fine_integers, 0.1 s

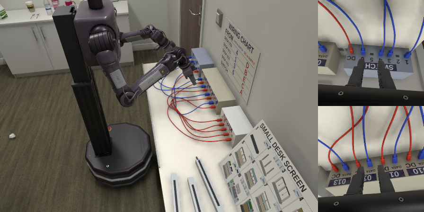R 538 -143 888, 44 -4 -90, 11 99 1, 25. L 508 168 887, 65 1 -76, 0 100 1, 25. Base. Camera 205 -1257 1699, 8 75 -65, 99 -14 -4
53800,-14284,88781,1546,26803,-249,2459,50772,16785,88681,99,24305,108,2452,0,0,0

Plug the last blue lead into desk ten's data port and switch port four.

51895,-18943,89711,1945,26086,-471,2459,50255,16630,88641,120,24125,-32,2452,0,-7,0
